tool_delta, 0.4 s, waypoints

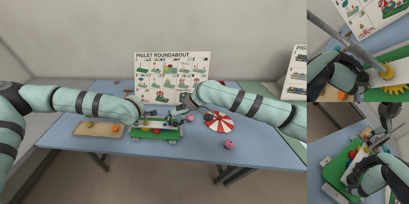R 79 413 308, 0 100 0, -99 0 13, 31, tips 12 17 105, 20 61 105, 5 61 106. L -109 413 328, 1 100 0, 39 0 -92, 30, tips 13 -18 105, 20 -61 105, 5 -61 106. Base. Head 11 26. Camera 468, -3 67 74, 100 5 0

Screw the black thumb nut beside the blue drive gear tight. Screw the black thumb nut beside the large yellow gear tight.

R501500500500500500494t500505500i500496500m500496500 L500501500500499500494t500497500i500504500m501505500
